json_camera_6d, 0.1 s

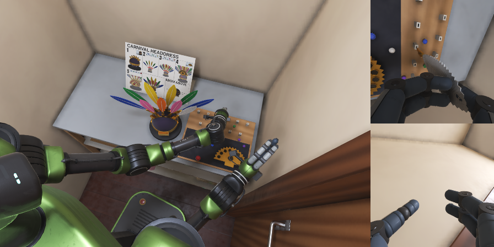R 280 67 709, 52 -74 -44, -51 14 -85, 38, tips 0 -28 145, 12 27 147, -12 27 147. L 200 -21 1148, 27 4 96, 19 -98 -2, 0, tips 0 23 146, 12 14 122, -12 15 121. Base. Camera 2022, 0 -42 -91
{"right": {"position": [0.280, 0.067, 0.709], "rotation": [-0.688, -0.660, 0.302, -0.510, 0.144, -0.848], "gripper": 0.038, "thumb": [0.000, -0.028, 0.145], "index": [0.012, 0.027, 0.147], "middle": [-0.012, 0.027, 0.147]}, "left": {"position": [0.200, -0.021, 1.148], "rotation": [-0.945, -0.183, 0.270, 0.186, -0.983, -0.016], "gripper": 0.000, "thumb": [0.000, 0.023, 0.146], "index": [0.012, 0.014, 0.122], "middle": [-0.012, 0.015, 0.121]}, "base": [0.000, 0.000, 0.000]}

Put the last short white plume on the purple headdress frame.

{"right": {"position": [0.279, 0.067, 0.709], "rotation": [-0.688, -0.660, 0.303, -0.511, 0.144, -0.847], "gripper": 0.038, "thumb": [0.000, -0.029, 0.145], "index": [0.012, 0.027, 0.146], "middle": [-0.012, 0.026, 0.146]}, "left": {"position": [0.165, -0.013, 1.134], "rotation": [-0.935, -0.163, 0.314, 0.162, -0.986, -0.029], "gripper": 0.000, "thumb": [0.000, 0.018, 0.145], "index": [0.012, 0.016, 0.123], "middle": [-0.012, 0.015, 0.123]}, "base": [0.000, 0.000, 0.000]}
